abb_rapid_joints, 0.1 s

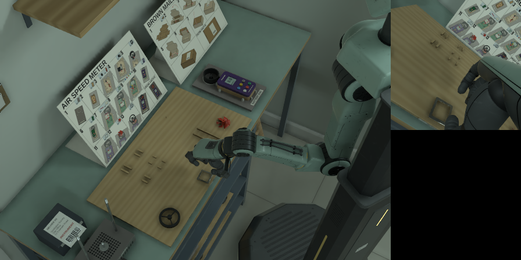R joints -69 -8 130 -22 -91 30, 282 349 836, 1 -1 -100, 85 53 0, 29, tips 22 23 129, 22 90 131, 8 53 90, -13 48 79. Torso joints 612. Base. Camera -491 780 2288, 52 -27 -81, -47 -88 -1
MoveAbsJ [-68.6,-8.2,130.0,-21.7,-90.7,29.7], vmax, fine, tool0;
g_MoveTo 29.1;
Set_thumb [21.7,22.9,128.7];
Set_index [22.1,89.6,130.7];
Set_middle [7.9,52.7,90.0];
Set_ring [-13.3,48.3,79.2];
Set_torso [612.4];
Set_base [0.0,0.0,0.0];

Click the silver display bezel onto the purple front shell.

MoveAbsJ [-68.7,-9.2,127.2,-20.5,-87.0,30.7], vmax, fine, tool0;
g_MoveTo 29.6;
Set_thumb [21.5,22.9,128.6];
Set_index [21.7,89.7,130.3];
Set_middle [8.0,52.6,90.1];
Set_ring [-13.3,48.3,78.8];
